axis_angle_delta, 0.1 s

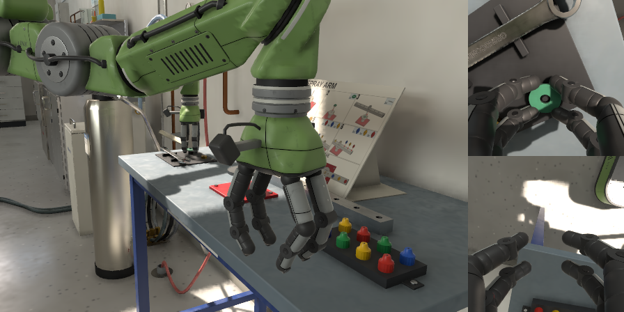R 293 -579 124, 0 0 -100, -26 97 0, 35, tips 18 -25 147, 18 25 147, -18 25 147, -18 -25 147. L 589 352 25, 0 0 -100, 50 87 0, 9, tips 19 11 146, 18 -14 146, -18 -15 146, -18 14 146. Base. Camera 44 -926 328, 48 85 -23, 87 -49 1

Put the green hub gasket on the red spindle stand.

right position: 0.0 0.0 0.0; gripper: 3.5; thumb: 0.0 0.0 0.0; index: 0.0 0.1 0.0; middle: 0.0 0.1 0.0; ring: 0.0 -0.1 0.0
left position: -0.1 -0.3 2.2; gripper: 0.0; thumb: -0.1 -1.1 -0.5; index: 0.0 1.6 -0.7; middle: 0.0 1.7 -0.7; ring: 0.0 -1.5 -0.7
base: 0.0 0.0 0.0
